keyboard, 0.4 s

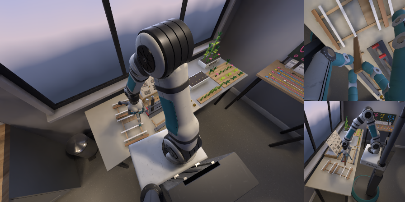R -110 743 393, -1 100 0, 82 0 57, 24, tips 0 -16 141, 97 -32 141, 16 15 144, -16 15 144, -102 -33 138. Base. Camera 1015, 0 83 55, 100 0 0

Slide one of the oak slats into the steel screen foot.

> d68 r20 w20 q14 x16 index -5 2 3 little 5 2 3
